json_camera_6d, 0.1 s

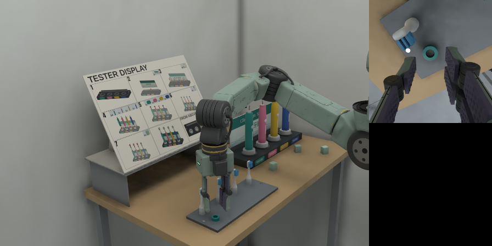R 83 210 1048, 4 95 31, 95 -13 27, 36. Base. Camera 1442, -4 -95 -31
{"arm": {"position": [0.083, 0.210, 1.048], "rotation": [-0.297, -0.287, 0.911, 0.954, -0.133, 0.269], "gripper": 0.036}, "base": [0.000, 0.000, 0.000]}

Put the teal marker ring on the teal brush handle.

{"arm": {"position": [0.082, 0.214, 1.050], "rotation": [-0.297, -0.288, 0.911, 0.954, -0.132, 0.269], "gripper": 0.036}, "base": [0.000, 0.000, 0.000]}
